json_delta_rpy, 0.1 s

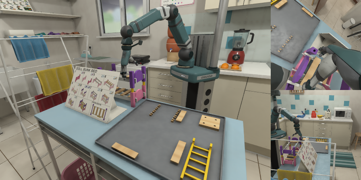R 557 83 241, -48 -24 -85, 77 34 -53, 96, tips 14 -14 121, 24 128 112, 4 110 123. Base. Camera 850 930 462, -32 -87 -37, -93 36 -4

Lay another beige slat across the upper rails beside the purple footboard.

{"arm": {"position": {"x": -0.7, "y": 1.3, "z": 0.9}, "rotation": {"roll": 0.0, "pitch": 0.9, "yaw": -0.9}}}
